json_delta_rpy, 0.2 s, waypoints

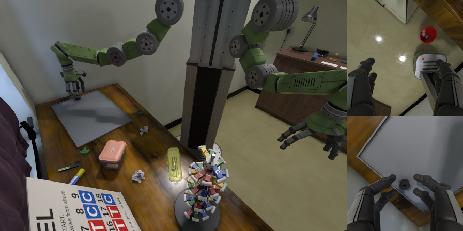R 177 -754 58, 0 0 -100, 95 30 0, 36, tips 19 -26 147, 18 26 147, -18 26 147, -18 -27 146. L 358 388 157, 0 0 -100, 0 -100 0, 126, tips 18 74 147, 18 -74 147, -18 -74 147, -18 74 147. Base. Camera 840 27 579, -76 -19 -63, -27 96 3

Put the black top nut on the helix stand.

{"right": {"position": {"x": -0.3, "y": 0.0, "z": -2.7}, "thumb": {"thumb_x": 0.0, "thumb_y": 0.2, "thumb_z": -0.5}, "index": {"index_x": 0.0, "index_y": 0.2, "index_z": -0.2}, "middle": {"middle_x": 0.0, "middle_y": 0.8, "middle_z": -0.4}, "ring": {"ring_x": 0.0, "ring_y": -0.1, "ring_z": -0.1}}, "left": {"position": {"x": -0.2, "y": -0.1, "z": 0.1}}, "base": {"forward": -0.2, "left": 0.0, "turn_left": 0.0}}
